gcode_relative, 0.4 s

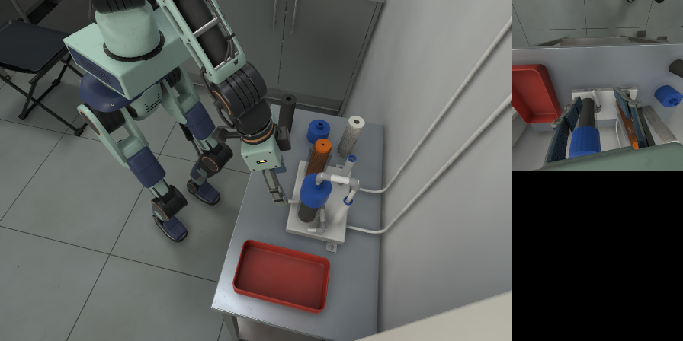R 524 -51 97, 26 17 -95, -60 80 -2, 72. Base. Camera 691 -380 709, -31 44 -84, 79 61 2

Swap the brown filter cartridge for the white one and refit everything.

G91 G1 X7.6 Y-5.7 Z-15.4 A1.3 B-0.1 C-3.4 S72.3
